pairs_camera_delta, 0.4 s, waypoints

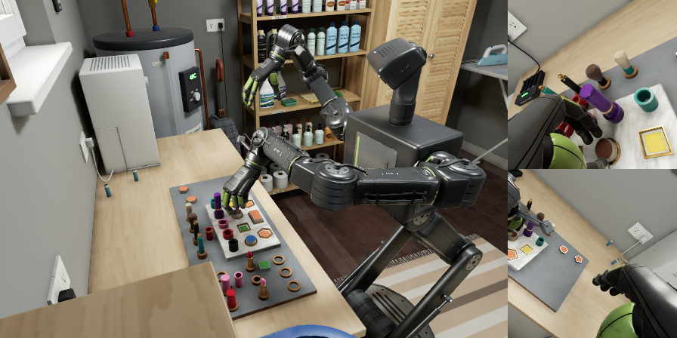R 36 -239 1190, 3 87 50, -91 23 -35, 96, tips 15 -12 123, 21 106 124, 4 106 125, -13 107 122, -28 104 102. L -49 116 1041, 3 87 49, 79 -32 52, 24, tips 15 -28 124, 24 -66 125, 6 -66 125, -10 -40 66, -21 -39 59. Camera 674, -3 -87 -49

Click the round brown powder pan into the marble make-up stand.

R: position x=+0 y=+0 z=+0 rotation rx=+0.0 ry=+0.0 rz=-0.1 | L: position x=-1 y=+0 z=+0 grip=-12 thumb thumb_x=+0 thumb_y=-7 thumb_z=+0 index index_x=+0 index_y=+7 index_z=+0 middle middle_x=+0 middle_y=+7 middle_z=+0 ring ring_x=+0 ring_y=+0 ring_z=+0 little little_x=+0 little_y=+0 little_z=+0
